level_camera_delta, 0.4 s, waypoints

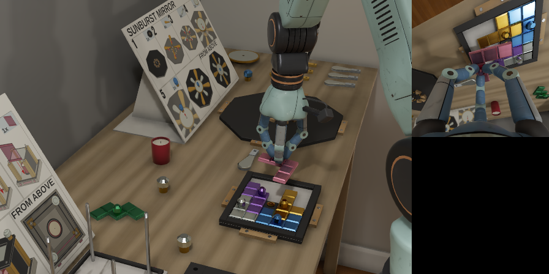R 153 580 999, -1 100 0, -95 -1 -32, 10, tips 0 -12 146, 11 7 147, -13 8 146. Base. Camera 671, 0 48 88, 100 -1 0

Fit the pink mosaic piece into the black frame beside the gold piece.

R537526496500490499490t500511495i486492492m512493493 B500500500
